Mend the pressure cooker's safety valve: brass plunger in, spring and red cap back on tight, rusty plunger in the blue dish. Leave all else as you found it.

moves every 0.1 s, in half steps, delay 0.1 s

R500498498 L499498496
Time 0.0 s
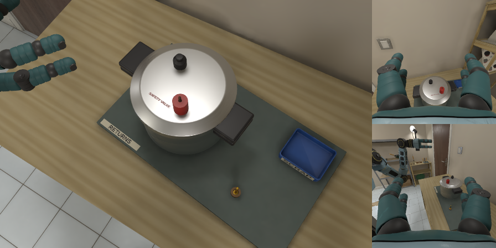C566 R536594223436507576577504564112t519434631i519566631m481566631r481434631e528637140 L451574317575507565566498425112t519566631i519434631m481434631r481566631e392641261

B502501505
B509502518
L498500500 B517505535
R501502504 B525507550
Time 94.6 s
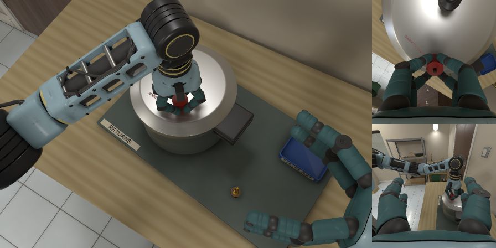C566 R522593277414507551551504586112t519434631i519566631m481566631r481434631e542637196 L489650329500600500598500519004t519511629i519491630m481493630r481511630e425612291

Lt499494498i500512495m500513494r500487495
Lt499493497i500514494m500514493r500486494
Lt499495499i500510496m500511495r500489496
hold
Lt500494498i500512495m500513494r500487495
Lt500495497i500510495m500511494r500489495
Lt499499499i500503498m500503497r500496497
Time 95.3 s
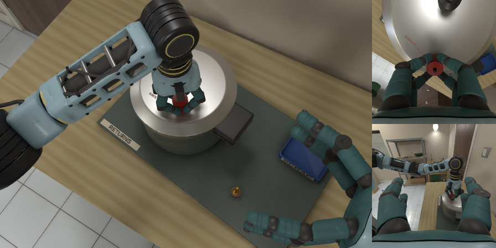C566 R522593277414507551551504586112t519434631i519566631m481566631r481434631e542637196 L489650329500600500598500519005t519512630i519490630m481492631r481511630e425612291

Lt499505501i500494501m500493500r500504500
Lt499506502i500492501m500490501r500507501
Lt500506501i500492501m500490501r500507501
Lt500505501i500494501m500492501r500506501
Lt500501500i500498500m500497500r500502500
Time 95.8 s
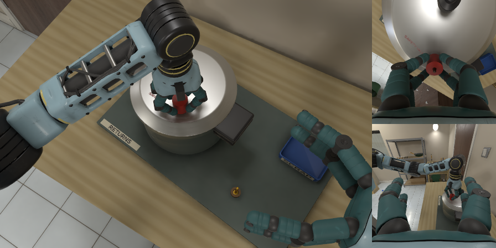C566 R522593277414507551551504586112t519434631i519566631m481566631r481434631e542637196 L489649330500600500598500519020t519519631i519482631m481482631r481518631e425612291

hold
Lm500501500r500499500
hold
Lm500501500
hold
Lt500494500i500505500m500506500r500495500
hold
Lt500494500i500505500m500506500r500495500
Lt500500499i500505500m500506500r500495500
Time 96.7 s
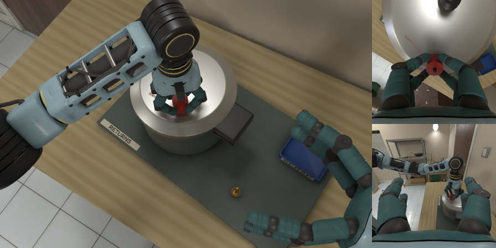C566 R522593277414507551551504586112t519434631i519566631m481566631r481434631e542637196 L489649330500600500598500519012t519514632i519486631m481486631r481514631e425612291

Li500505500m500506500r500499500
Li500501500m500506500
Lm500507499
Lt500496499i500507497m500508496r500492497
Lt500491497i500513494m500513493r500485494
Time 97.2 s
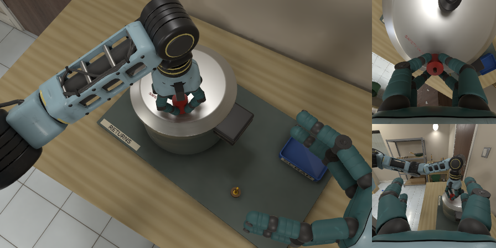C566 R522593277414507551551504586112t519434631i519566631m481566631r481434631e542637196 L489650329500600500598500519008t519514631i519490631m481492632r481513631e425612291

Li500513494m500513493r500485494
Li500512495
hold
Li500512495m500512494
Lr500486494
Lt499493497i500513494m500513493
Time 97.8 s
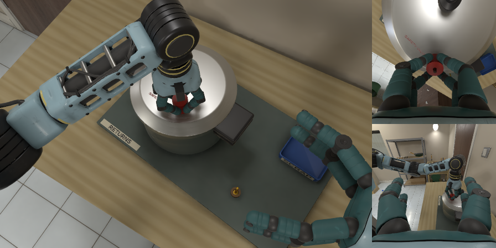C566 R522593277414507551551504586112t519434631i519566631m481566631r481434631e542637196 L489650329500600500598500519005t519512630i519491630m481493631r481511631e425612291

hold
Lr500485493
Li500514494m500514493
hold
Lt500496499i500508496m500508496r500490496
Lt500502500i500499499m500498499r500500499
Lt500505501i500492500m500490500r500506500
Lt499506501i500491501m500490500r500507500
Lt499505501i500492501m500490500r500507500
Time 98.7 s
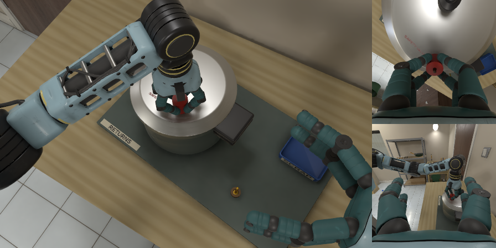C566 R522593277414507551551504586112t519434631i519566631m481566631r481434631e542637196 L489650330500600500598500519012t519515630i519487630m481487631r481514631e425612291

Li500496501m500495501
Lt500501500i500499500m500499500r500501500
hold
Lt500499500
Lm500501500
hold
Lt500495500i500505500m500504500r500496500
Lm500505500
Lt500495500i500505500r500496500
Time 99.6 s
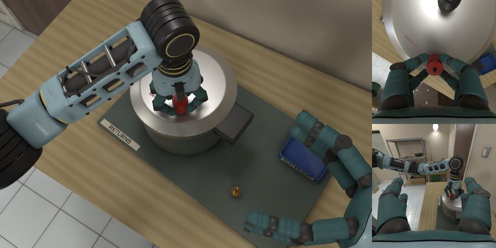C566 R522593277414507551551504586112t519434631i519566631m481566631r481434631e542637196 L489649330500600500598500519016t518516631i519484631m481483631r481517631e425612291

Lt500501500i500505500m500505500r500496500
Li500505500m500505500r500496500
Li500505500m500505500r500496500
Li500499500m500505500r500501500
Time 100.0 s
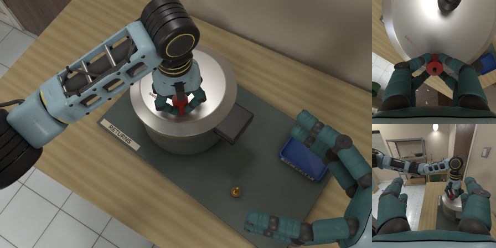C566 R522593277414507551551504586112t519434631i519566631m481566631r481434631e542637196 L489649330500600500598500519011t518516631i519489632m481489631r481514631e425612291

Lm500505500
Lm500506500
Lt500497499i500505498m500505498r500495498
Lt500492497i500513495m500511494r500488496
Lt500488496i500518492m500517491r500482493
Lt500489495i500518491m500517490r500482492
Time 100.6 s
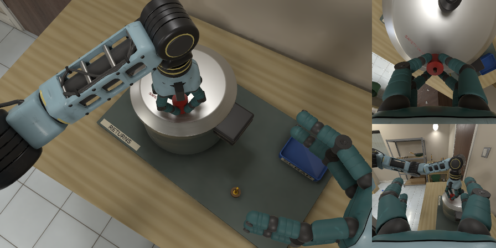C566 R522593277414507551551504586112t519434631i519566631m481566631r481434631e542637196 L489650329500600500598500519007t519514630i519491630m481492631r481512630e425612291

Lt500494497i500512495m500511494r500489495
Lt500495498i500511495
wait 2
Lt499494498i500512495m500512494r500488495
Lt499495498i500511495m500511495r500489496
Lt499498499i500506497m500506497r500493497
Lt500502500i500498499m500497499r500501499
Lt500505501i500492500m500491500r500506500
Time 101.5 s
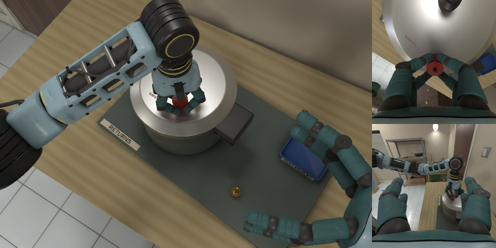C566 R522593277414507551551504586112t519434631i519566631m481566631r481434631e542637196 L489650329500600500598500519007t519513630i519490630m481491631r481512630e425612291

Lt500505501i500491501m500490500r500506501
Lt499505501i500492501m500491501r500506501
Lt500502501i500496501m500495501
Li500499500m500499500r500501500
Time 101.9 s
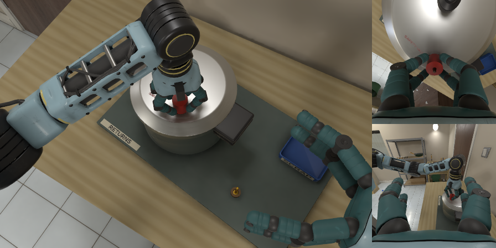C566 R522593277414507551551504586112t519434631i519566631m481566631r481434631e542637196 L489649330500600500598500519020t519518632i519482631m481482631r481518631e425612291

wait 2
Lt500494499i500505500m500505500r500495500
hold
Lt500494500
Lt500495500i500505500m500505500r500495500
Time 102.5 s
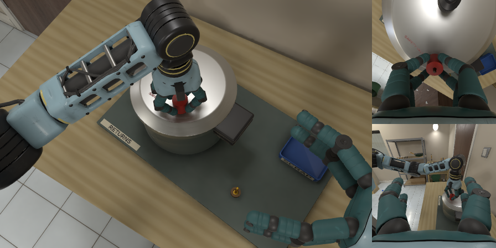C566 R522593277414507551551504586112t519434631i519566631m481566631r481434631e542637196 L489649330500600500598500519011t519513631i519486631m481486631r481514631e425612291

Lt500495500i500505500m500505500r500495500
Lt500494500i500505500m500505500r500500499
Lt500494500i500499500m500505500r500501500
Lt499493499m500506500
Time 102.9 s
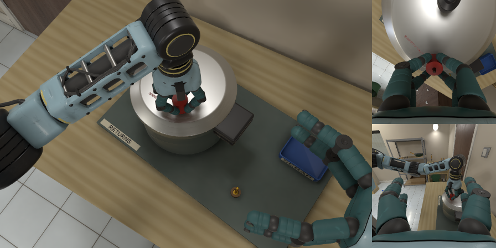C566 R522593277414507551551504586112t519434631i519566631m481566631r481434631e542637196 L489649330500600500598500519006t519511633i519488632m481489632r481514631e425612291

Li500499499m500507499
L496500498t499494497i500507498m500506497r500495498
Lt499490495i500514495m500512494r500488495
Lt499486493i500519492m500518490r500482492
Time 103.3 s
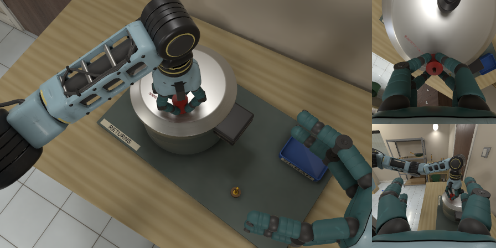C566 R522594277414507551551504586112t519434631i519566631m481566631r481434631e542637196 L489649330500600500598500519003t519509632i519490631m481491632r481513631e425612291

Lt499485493i500518492m500519490r500483492
Lt499489495i500512495m500513494r500489495
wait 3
Lt499490496i500511495m500512494r500489496
Lt499495497i500507497m500507496r500493497
Lt499504499i500498500m500498499r500501500
Lt499509499i500492500m500492500r500506500
Lt499509500i500491501m500491501r500506501
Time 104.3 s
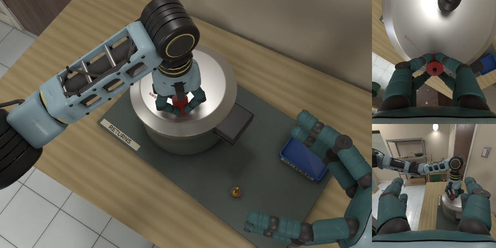C566 R522593277414507551551504586112t519434631i519566631m481566631r481434631e542637196 L489650330500600500598500519007t519512631i519489631m481489631r481514630e425612291

Lt499508500i500491500m500491500r500506500
Lt499505500i500496500m500495500r500503500
Lt500501500i500499500m500499500r500501500
Lt500499500i500501500
hold
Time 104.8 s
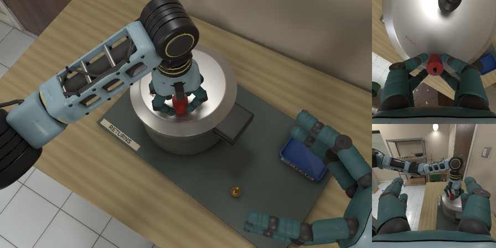C566 R522593277414507551551504586112t519434631i519566631m481566631r481434631e542637196 L489649330500600500598500519020t519518631i519482631m481482631r481519631e425612291

Lt500499500
hold
Lt500496500i500505500m500505500r500496500
hold
Lt500495500m500505500r500496500
Lt500501500i500505500m500505500r500496500
Lt500501500i500505500m500505500r500495500
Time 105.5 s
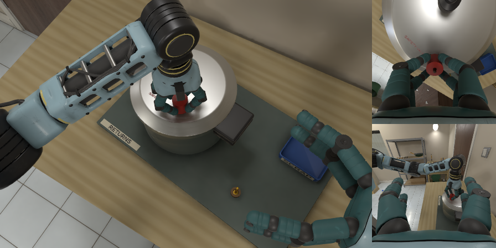C566 R522593277414507551551504586112t519434631i519566631m481566631r481434631e542637196 L489650330500600500598500519012t519515631i519488631m481487631r481514631e425612291

Lm500501500r500500501
Lt500498499i500502499m500503498r500497499
Lt500493498i500508496m500509496r500490496
Lt500491497i500511495m500513495r500486494
Li500511495m500512495
hold
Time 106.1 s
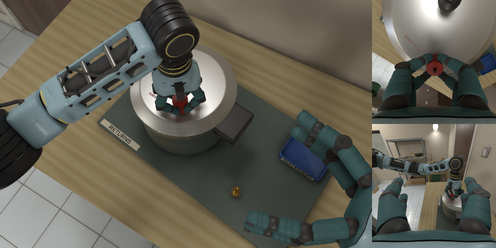C566 R522593277414507551551504586112t519434631i519566631m481566631r481434631e542637196 L489650330500600500598500519005t519512630i519491630m481492630r481512631e425612291

Lr500489495
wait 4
Lt500497499i500506497m500506497r500493497
Lt500502500i500498499m500497499r500501499
Lt500505501i500492501m500491501r500506500
Lt499506501i500492501m500491501r500506501
Lt499505501i500492501m500491501r500506501
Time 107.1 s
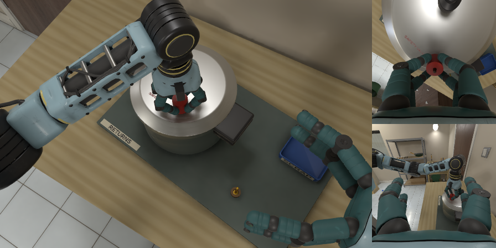C566 R522593277414507551551504586112t519434631i519566631m481566631r481434631e542637196 L489649330500600500598500519015t519516631i519485631m481485631r481516631e425612291

Li500496501m500496501r500503501
Lt500501500i500499500m500499500r500501500
Lt500499500
Lm500501500
Lt500495500i500505500m500505500r500495500
Lt500495500
Lt500495500i500505500m500505500r500495500
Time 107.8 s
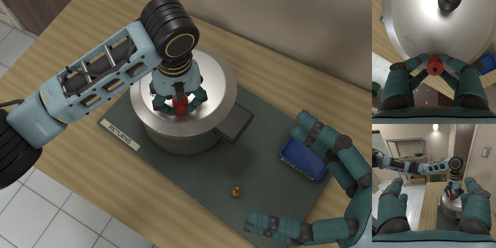C566 R522593277414507551551504586112t519434631i519566631m481566631r481434631e542637196 L489649330500600500598500519016t518516631i519484631m481484631r481516631e425612291

Lt500501500i500505500m500505500r500495500
Li500505500m500505500r500499500
Li500505500m500501500
Lt500496499i500503499m500503499r500495498
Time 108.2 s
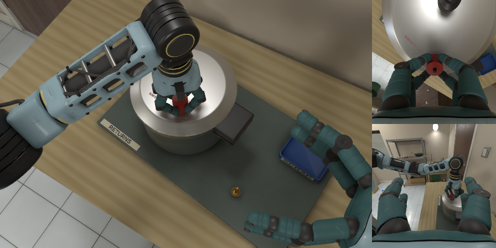C566 R522593277414507551551504586112t519434631i519566631m481566631r481434631e542637196 L489649330500600500598500519011t518516631i519489632m481488631r481514632e425612291

Lt500491497i500508496m500509496r500487495
Lt500490496i500511494m500512494r500485494
Lt500492497
hold
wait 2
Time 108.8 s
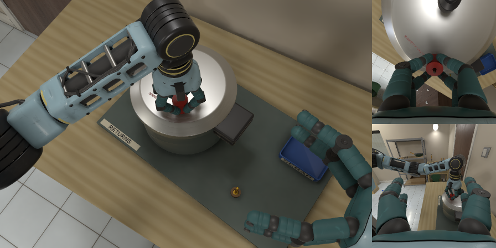C566 R522593277414507551551504586112t519434631i519566631m481566631r481434631e542637195 L489650330500600500598500519005t519512630i519490630m481490630r481512631e425612291

Lm500509496
Lt500497499i500505498m500505498r500493497
Lt500503500i500498500m500497500r500501499
Lt500506501i500492501m500492501r500506500
Lt500506501i500492501m500492501r500506500
Lt499505501i500492500m500492501r500506500
Li500496500m500496500r500503500
Lt500501500i500499500m500499500
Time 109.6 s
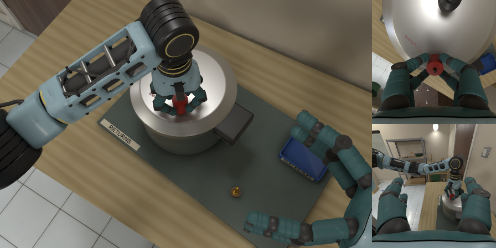C566 R522593277414507551551504586112t519434631i519566631m481566631r481434631e542637196 L489649330500600500598500519020t519518631i519482631m481482631r481518631e425612291

Lt500499500
Lr500499500
Lt500495500i500505500m500504500r500496500
Lt500495500m500504500
Lt500495500i500505500m500504500r500496500
Lt500495500i500505500m500504500r500496500
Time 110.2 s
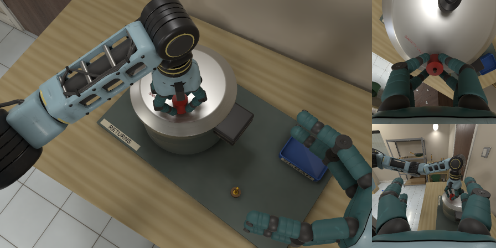C566 R522593277414507551551504586112t519434631i519566631m481566631r481434631e542637196 L489650330500600500598500519012t518514631i519486631m481485631r481515631e425612291

Lt500494500i500505500m500504500r500496500
Lt500494500i500505500m500504500r500501500
Lt500493499i500500499m500505500
Lt500493499i500499500m500505500r500501500
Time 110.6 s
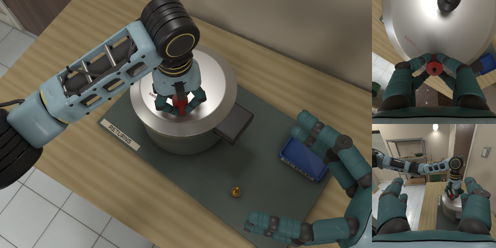C566 R522593277414507551551504586112t519434631i519566631m481566631r481434631e542637195 L489649330500600500598500519006t519511632i519489632m481488631r481515631e425612291

Lm500506500
Lm500507500
Lt499494498i500504499m500505498r500497499
Lt499490495i500511495m500511494r500490496
